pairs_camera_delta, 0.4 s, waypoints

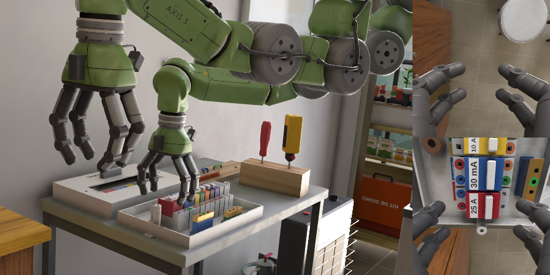R -88 122 1240, -8 98 19, 83 17 -53, 85, tips 19 -51 147, 18 50 147, -18 50 147, -18 -50 147. L -146 24 739, -7 97 21, 86 17 -47, 39, tips 18 28 146, 18 -27 146, -18 -27 146, -18 28 147. Base. Camera 1313, 8 -98 -21

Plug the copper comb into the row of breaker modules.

R: position x=+24 y=-32 z=+65 rotation rx=+1.6 ry=-16.0 rz=-3.6 grip=+38 thumb thumb_x=+0 thumb_y=-20 thumb_z=+0 index index_x=+0 index_y=+19 index_z=-1 middle middle_x=+0 middle_y=+19 middle_z=+0 ring ring_x=+0 ring_y=-20 ring_z=+0 | L: position x=+1 y=+0 z=+0 grip=-1 thumb thumb_x=+0 thumb_y=+0 thumb_z=+0 index index_x=+0 index_y=+0 index_z=+0 middle middle_x=+0 middle_y=+0 middle_z=+0 ring ring_x=+0 ring_y=+0 ring_z=+0 | base forward=+0 left=+0 turn_left=+0.0
